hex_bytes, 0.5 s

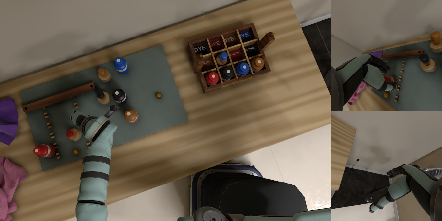R 762 925 93, 0 100 0, 31 0 95, 81, tips 13 -10 103, 18 89 104, 3 90 105. L -261 1023 93, 1 100 1, 93 0 -36, 37, tips 13 -14 105, 18 -64 106, 4 -65 106. Base. Camera 1978, 0 99 12, 100 0 0

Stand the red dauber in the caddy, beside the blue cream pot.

8058007FF8008008000008008008008008008008008008004FF52898980480460687F800800800800800800800800800800800800
